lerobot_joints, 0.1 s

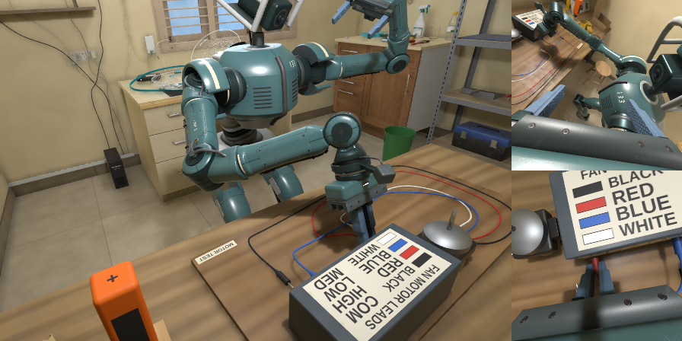R joints 69 28 -52 81 -131 95 39, 619 -187 61, 40 -1 -92, -1 -100 1, 10. L joints 87 65 -22 117 -33 90 13, 241 183 385, -1 -83 -56, -93 -20 30, 110. Torso joints 259. Base. Camera 868 -602 460, -72 49 -49, 58 81 -4
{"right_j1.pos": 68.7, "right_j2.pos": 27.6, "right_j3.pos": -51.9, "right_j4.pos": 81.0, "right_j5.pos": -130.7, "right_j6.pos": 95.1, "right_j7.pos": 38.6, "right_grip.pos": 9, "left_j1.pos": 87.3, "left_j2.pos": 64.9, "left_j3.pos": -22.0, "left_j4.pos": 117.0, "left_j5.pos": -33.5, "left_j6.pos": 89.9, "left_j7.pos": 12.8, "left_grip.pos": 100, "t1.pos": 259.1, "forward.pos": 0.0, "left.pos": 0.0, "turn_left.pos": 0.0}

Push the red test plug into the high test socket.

{"right_j1.pos": 69.0, "right_j2.pos": 27.1, "right_j3.pos": -52.1, "right_j4.pos": 79.2, "right_j5.pos": -131.6, "right_j6.pos": 93.1, "right_j7.pos": 37.8, "right_grip.pos": 0, "left_j1.pos": 87.2, "left_j2.pos": 64.8, "left_j3.pos": -22.1, "left_j4.pos": 116.9, "left_j5.pos": -33.6, "left_j6.pos": 90.0, "left_j7.pos": 12.7, "left_grip.pos": 100, "t1.pos": 259.1, "forward.pos": 0.0, "left.pos": 0.0, "turn_left.pos": 0.0}
